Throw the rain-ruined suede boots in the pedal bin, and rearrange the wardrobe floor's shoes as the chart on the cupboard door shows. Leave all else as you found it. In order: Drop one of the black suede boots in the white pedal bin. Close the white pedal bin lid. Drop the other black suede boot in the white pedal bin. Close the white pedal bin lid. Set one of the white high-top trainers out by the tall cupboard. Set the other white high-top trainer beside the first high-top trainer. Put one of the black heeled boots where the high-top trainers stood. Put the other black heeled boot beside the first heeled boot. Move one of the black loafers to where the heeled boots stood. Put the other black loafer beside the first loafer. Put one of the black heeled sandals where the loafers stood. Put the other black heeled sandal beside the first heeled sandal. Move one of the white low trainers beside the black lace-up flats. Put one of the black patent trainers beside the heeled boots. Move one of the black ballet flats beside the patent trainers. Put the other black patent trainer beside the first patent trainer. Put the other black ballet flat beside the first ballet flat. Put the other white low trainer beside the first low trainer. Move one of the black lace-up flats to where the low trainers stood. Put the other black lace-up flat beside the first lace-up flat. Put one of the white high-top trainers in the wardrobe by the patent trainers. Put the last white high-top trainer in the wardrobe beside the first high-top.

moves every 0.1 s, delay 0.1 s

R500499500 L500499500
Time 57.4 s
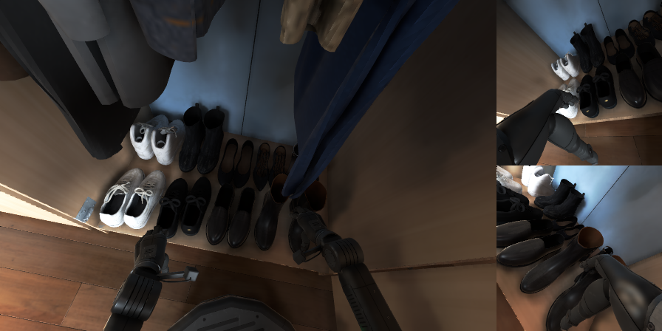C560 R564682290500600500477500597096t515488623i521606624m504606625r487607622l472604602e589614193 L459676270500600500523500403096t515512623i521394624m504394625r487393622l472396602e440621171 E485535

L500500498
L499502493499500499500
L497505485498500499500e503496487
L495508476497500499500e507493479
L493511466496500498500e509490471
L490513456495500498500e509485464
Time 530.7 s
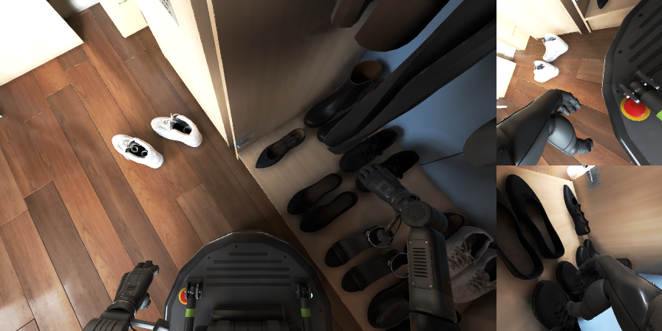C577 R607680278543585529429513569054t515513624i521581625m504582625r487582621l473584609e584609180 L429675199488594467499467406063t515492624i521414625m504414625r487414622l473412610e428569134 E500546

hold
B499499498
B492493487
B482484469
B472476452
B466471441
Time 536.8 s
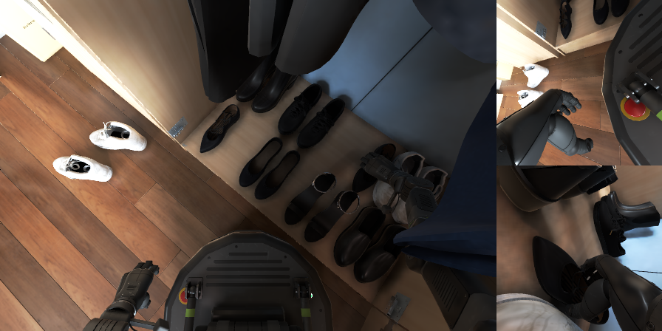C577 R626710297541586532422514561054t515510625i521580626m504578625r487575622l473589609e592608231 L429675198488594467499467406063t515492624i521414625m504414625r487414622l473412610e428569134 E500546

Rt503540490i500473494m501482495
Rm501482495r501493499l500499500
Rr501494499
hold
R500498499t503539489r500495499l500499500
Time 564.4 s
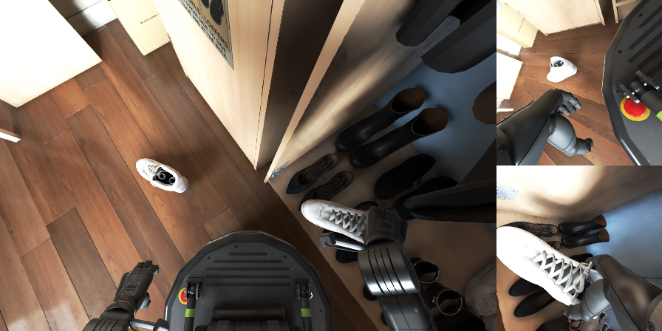C577 R581645240533591474538512592074t517506625i521595625m504595625r488595621l472588609e581594159 L429674198488594467499467406063t515492624i521414625m504414625r487414622l473412610e426568133 E500546

B490458457
B492467465
B494476475
B497485484
B499494494
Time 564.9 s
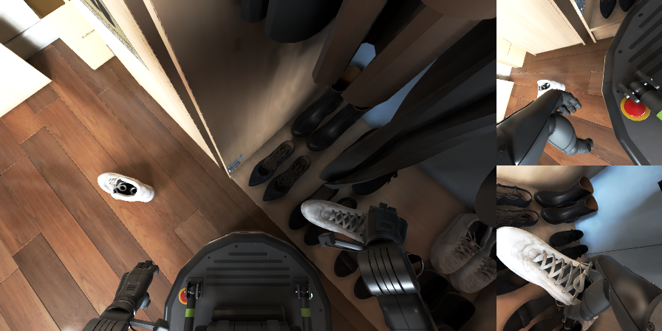C577 R580645240533591474538512592074t517506625i521595625m504595625r488595621l472588609e583594157 L429674198488594467500467406063t515492624i521414625m504414625r487414622l473412610e427568134 E500546

hold
hold
hold
hold
hold
R501499501
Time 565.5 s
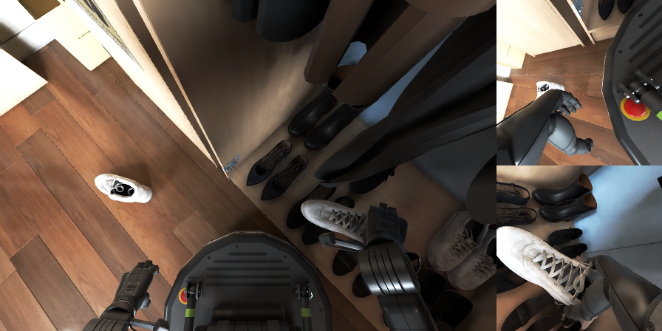C577 R581645240533591474538512592074t517506625i521595625m504595625r488595621l472588609e584594157 L429674198488594467499467406063t515492624i521414625m504414625r487414622l473412610e428568134 E500546

R505500504500499501500
R510502508499499502500e504503505
R516504513499499503500e503505508
R522505517499498504500e504507511
R528505521498497504500e505510515
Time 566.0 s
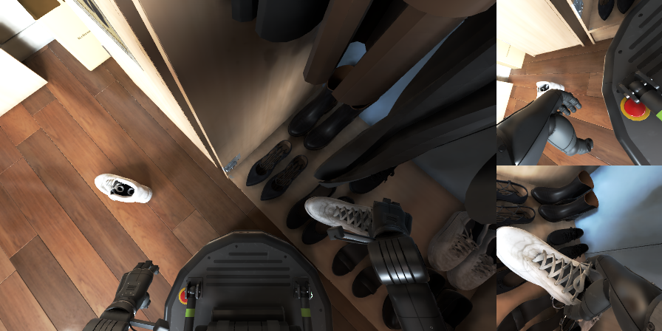C577 R586647244530591473536515592074t517506625i521595625m504595625r488595621l472588609e585596159 L429675199488594467499467406063t515492624i521414625m504414625r487414622l473412610e428568134 E500546

R533504526497497505500e503515521
R539501531497497506500e500520529
R542498533497497507500e498524537
R540494533497496507500e497524543
R535490533497495507500e497522548
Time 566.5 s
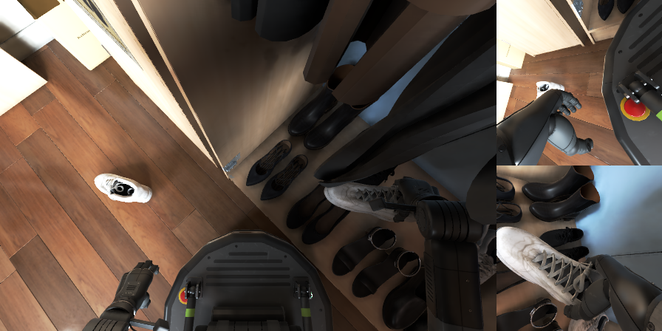C577 R605648259522592469529525593074t517506625i521595625m504595625r488595621l472588609e586604172 L429674198488594467499467406063t515492624i521414625m504414625r487414622l473412610e428568134 E500546

R530487531496494506500e499518550
R526485528496494506500e502513550
R523484526497494505500e504508548
R519483524497493504500e506504544
R515484521497493504500e507501539
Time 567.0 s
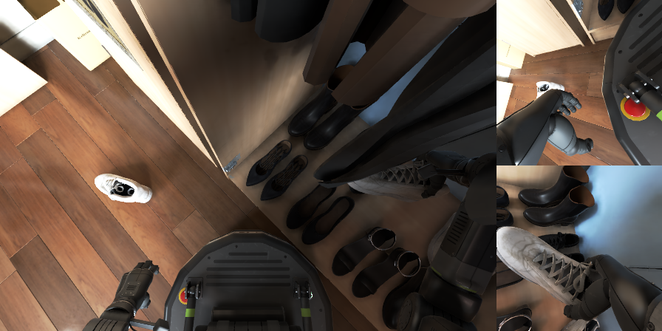C577 R620643274516592464516534593074t517506625i521595625m504595625r488595621l472588609e586613198 L429674198488594467499467406063t515492624i521414625m504414625r487414622l473412610e428568134 E500546

R511484518498494503500e507498533
R508487514498495503500e506497525
R505489510e504497518
R502493505499498501500e502498510
hold
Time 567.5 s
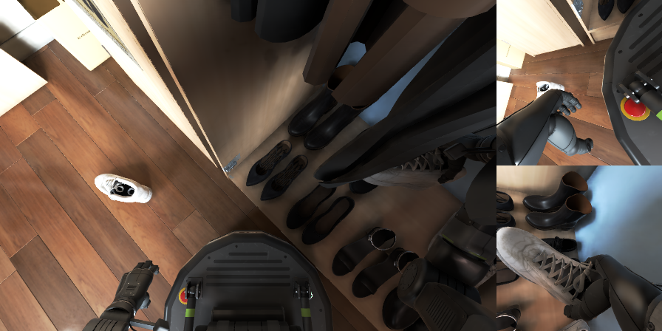C577 R625637282515591462506538592074t517506625i521595625m504595625r488595621l472588609e589612214 L429674198488594467499467406063t515492624i521414625m504414625r487414622l473412610e428568134 E500546

hold
hold
hold
R499496500
hold
hold
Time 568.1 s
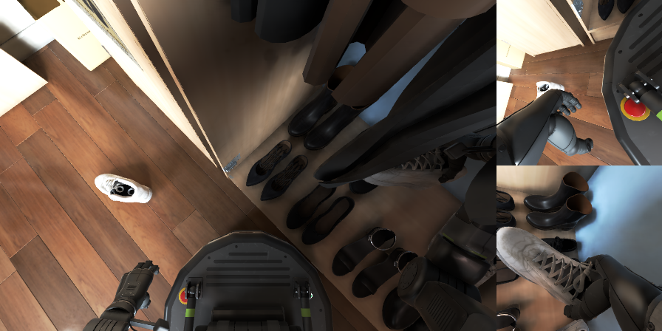C577 R625637282515591461505538592074t517506625i521595625m504595625r488595621l472588609e590612214 L429674198488594467499467406063t515492624i521414625m504414625r487414622l473412610e428568134 E500546

hold
B499501499
R499497499500500501500 B495504494
B490507488
B490507488
hold
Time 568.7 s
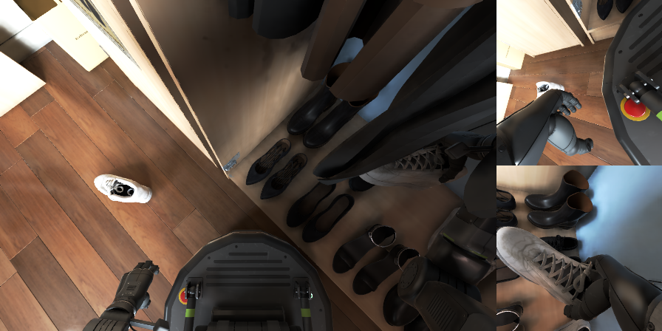C577 R624637282515591461505539592074t517506625i521595625m504595625r488595621l472588609e589612214 L429674198488594467499467406063t515492624i521414625m504414625r487414622l473412610e428568134 E500546

hold
hold
hold
hold
hold
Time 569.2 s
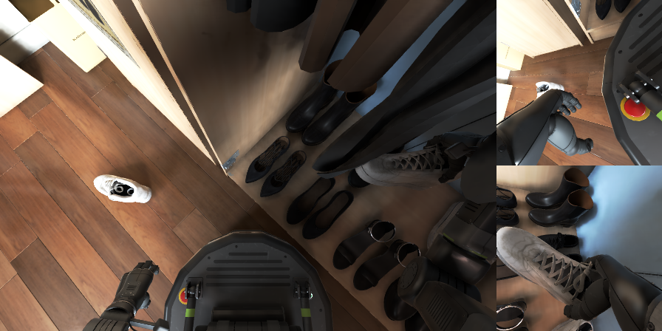C577 R624637282515591461505539592074t517506625i521595625m504595625r488595621l472588609e590612214 L429674198488594467499467406063t515492624i521414625m504414625r487414622l473412610e428568134 E500546

hold
R503502501500496501500
R507507502500492501500
R511512502501489501500
R512515502502487501500
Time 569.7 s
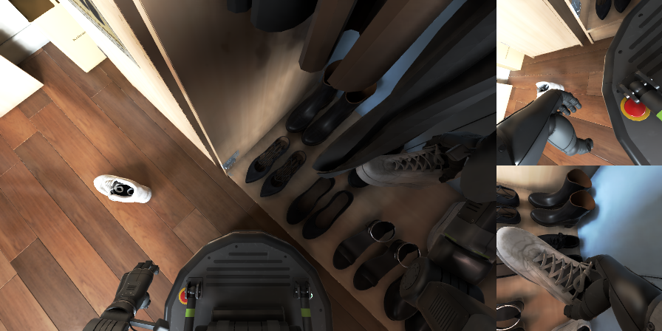C577 R626639283517591462499539592074t517506625i521595625m504595625r488595621l472588609e591612214 L429674198488594467499467406063t515492624i521414625m504414625r487414622l473412610e428568134 E500546

R515518502502484502500
R517520503502483501500
R517521503503483501500
R517522503504483500500
R517523502505483500500
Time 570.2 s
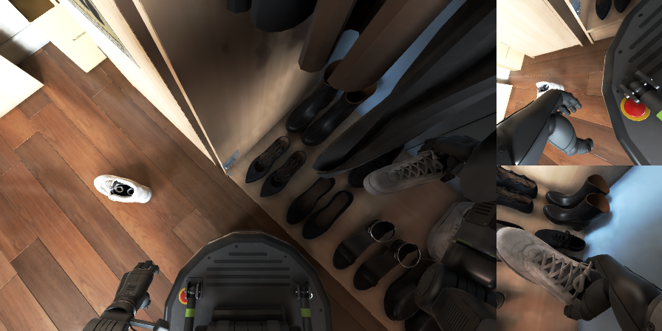C577 R635650285525592471473535589074t517506625i521595625m504595625r488595621l472588609e596609212 L429674198488594467499467406063t515492624i521414625m504414625r487414622l473412610e428568134 E500546

R517524501506482499500
R517524500507483498500
R517524500507484498500
R517525499508485497500
R516526499508485496500
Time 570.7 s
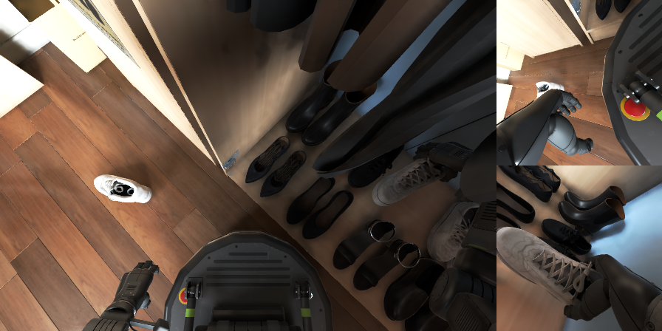C577 R645665286534594491446527580074t517506625i521595625m504595625r488595621l472588609e601607211 L429674198488594467499467406063t515492624i521414625m504414625r487414622l473412610e428568134 E500546

R515526498508486495500
R515525500507488495500
R513525500505492495500
R510523501504495496500
R506520501503497498500
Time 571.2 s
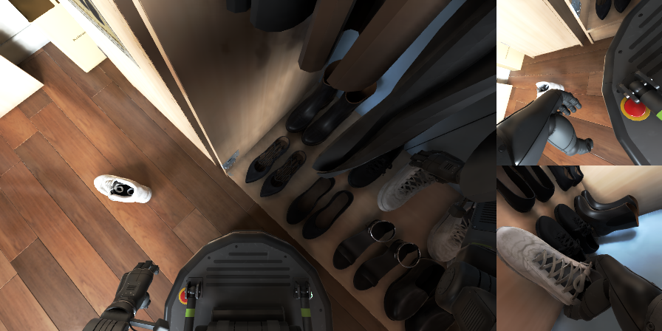C577 R653680287541590511432523570074t517506625i521595625m504595625r488595621l472588609e602605215 L429674198488594467499467406063t515492624i521414625m504414625r487414622l473412610e428568134 E500546

R504516503501498499500
R502511503
R501508503t501540493
R500503501500500500500t500528499i500483502m500489500r500498501l500504499
Rt499502502i500498502m500501501r500503501l500511496
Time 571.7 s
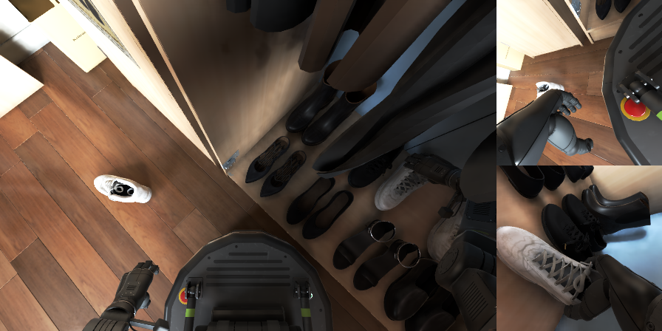C577 R655689288543589515430522568074t517506625i521595625m504595625r488595621l472588609e603603223 L429674198488594467499467406063t515492624i521414625m504414625r487414622l473412610e428568134 E500546

Rt498485499i500509499m500510500r500508500l500514494
Rt498482497m500510499r500507500l500511495
R499498500t499484496i500508498m500510499r500509499l500506497
Rt500493498i500505498m500503499r500505500
Rt500499500i500501500
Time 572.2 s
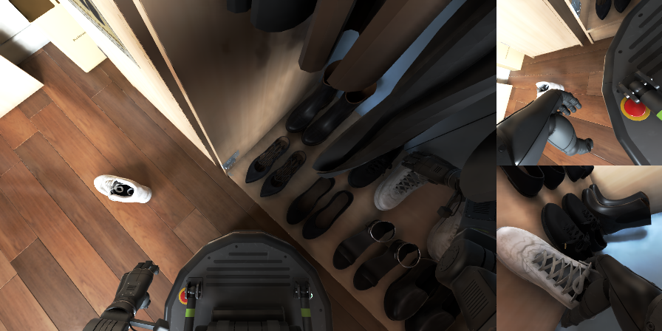C577 R656690289543589515430522568096t515488623i521605624m504606625r487604622l472603603e603603224 L429675198488594467499467406063t515492624i521414625m504414625r487414622l473412610e428568134 E500546

Rt500502501m500499500
hold
R500497499i500499500
R499491499t500502501
R497484499
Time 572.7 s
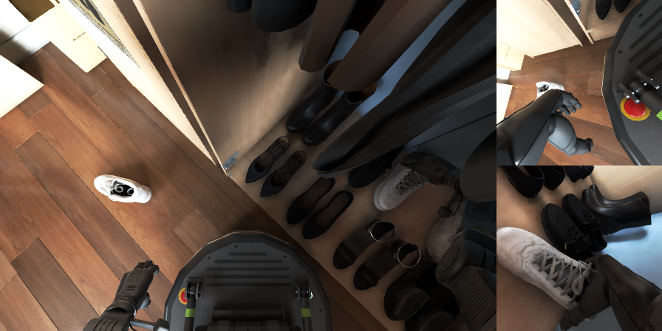C577 R655689288543589515430522568096t515488623i521606624m504606625r487607622l472604602e603603223 L429674198488594467499467406063t515492624i521414625m504414625r487414622l473412610e428568134 E500546

R495475499e494507479
R493468499e495506477
R493463498e498503477
R494461498
R495465499
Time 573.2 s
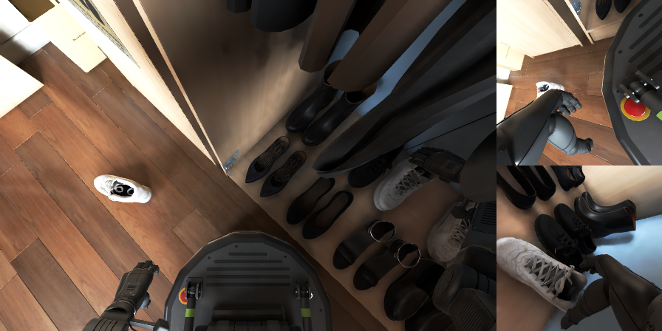C577 R653674288543589515430522568096t515489623i521605624m504606625r487607622l472604602e602606213 L429675198488594467499467406063t515492624i521414625m504414625r487414622l473412610e428568134 E500546

R497471500
R498483500
R499493500
hold
hold
hold
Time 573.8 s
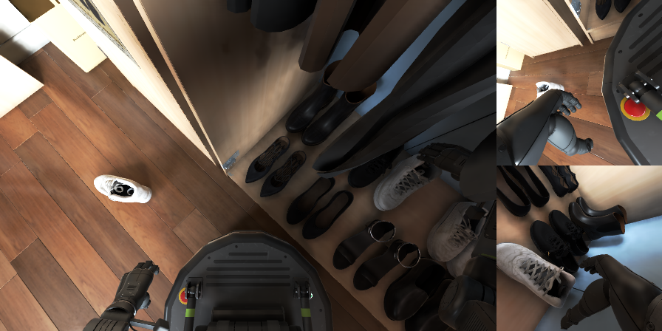C577 R652665288543589515430522568096t515489623i521605624m504606625r487607622l472604602e603605208 L429675198488594467499467406063t515492624i521414625m504414625r487414622l473412610e428569134 E500546

hold
R501498500
hold
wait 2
R490502502499498500500t500499500i500501500l500501500
R479505505498495501500
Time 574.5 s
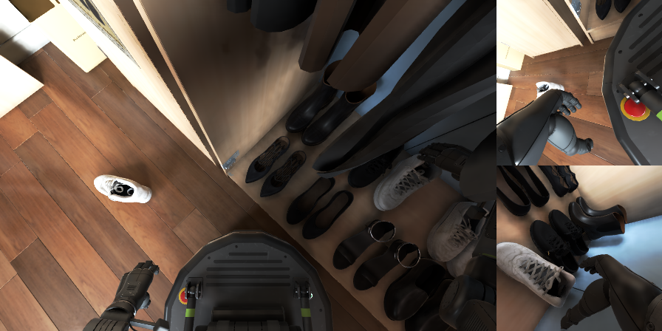C577 R652665288543589515430522568096t515489623i521605624m504606625r487607622l472604602e603605208 L429675198488594467499467406063t515492624i521414625m504414625r487414622l473412610e428569134 E500546

R471507506497493502500
R468508507496492503500
R461510508496491504500
R455512508495490504500e487508507
R451512506494489504500e486508507
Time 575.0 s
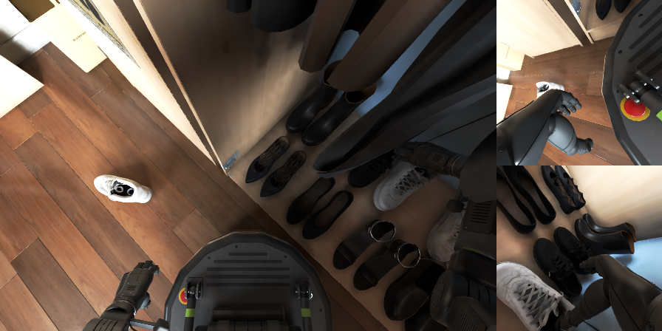C577 R634670292536592514420523555096t515488623i521606624m504606625r487607622l473603603e600607209 L429675198488594467499467406063t515492624i521414625m504414625r487414622l473412610e428568134 E500546

R449512506494488504500e487507507
R449511503494488504500e487507506
R448511501494487504500e486507506
R449509499494487504500
R448509497494487504500
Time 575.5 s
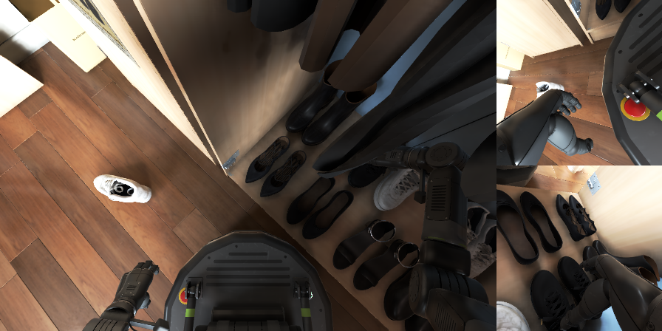C577 R606677293527596511408522533096t515488623i521606624m504606625r487607622l473603603e592611213 L429674198488594467499467406063t515492624i521414625m504414625r487414622l473412610e428568134 E500546

R448508494494487504500
R447508491494487503500
R449507489494487503500
R448506486493487503500e482506502
R450504483493487503500e481506501
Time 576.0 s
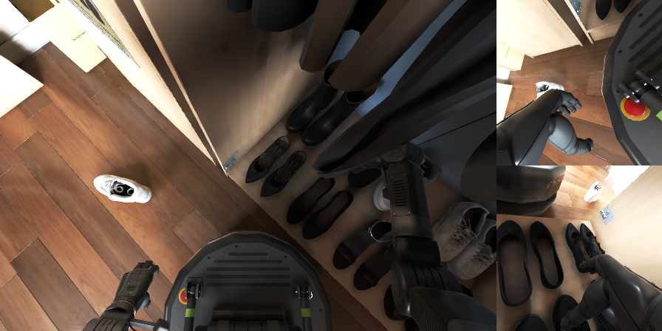C577 R579682289520598505402519507096t515488623i521606624m504606625r487607622l473603603e585614214 L429674198488594467499467406063t515492624i521414625m504414625r487414622l473412610e428568134 E500546

R450504481493486503500
R451503478494485502500
R453502476494486502500
R454502473493485502500
R456501471493485501500
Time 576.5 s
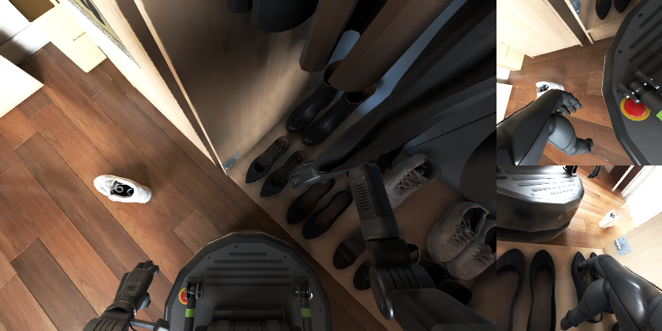C577 R552684277516599498403515479096t515488623i521606624m504606625r487607622l473603603e577617213 L429675198488594467499467406063t515492624i521414625m504414625r487414622l473412610e428569134 E500546

R459499469493485501500e495502498
R461498469494485501500e497501498
R467499471495487501500e500500501
R472498474495489501500e500500501
R478498478496490501500
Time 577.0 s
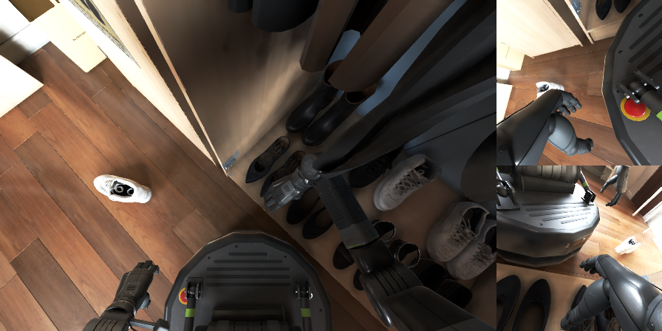C577 R532684261516598491412510453096t515488623i521606624m504606625r487607622l473603603e573618212 L429675198488594467499467406063t515492624i521414625m504414625r487414622l473412610e429568134 E500546

R483498482497492501500
R490499489498496500500
R497499496499499500500
hold
hold
hold
